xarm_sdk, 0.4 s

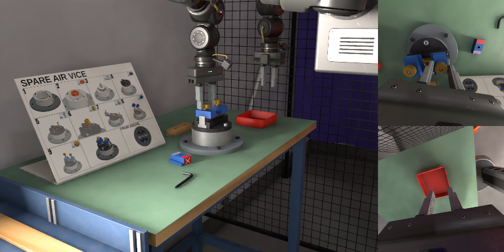R 438 -342 161, 0 0 -100, -99 12 0, 32. L 500 35 146, -1 -1 -100, 38 92 -1, 35. Base. Camera -113 1111 427, 51 -81 -27, -85 -53 -2
right.set_servo_cartesian([437.6, -342.4, 160.7, -180.0, -0.1, -96.8])
right.set_gripper_position(248)
left.set_servo_cartesian([499.5, 35.4, 145.9, -179.5, -0.3, 157.6])
left.set_gripper_position(267)
base.move(0.0, 0.0, 0.0)

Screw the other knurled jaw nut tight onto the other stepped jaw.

right.set_servo_cartesian([437.4, -342.1, 160.9, -180.1, -0.2, -96.8])
left.set_servo_cartesian([499.2, 34.7, 145.8, -179.9, -0.1, 210.5])
left.set_gripper_position(263)
base.move(-0.2, 0.0, 0.0)
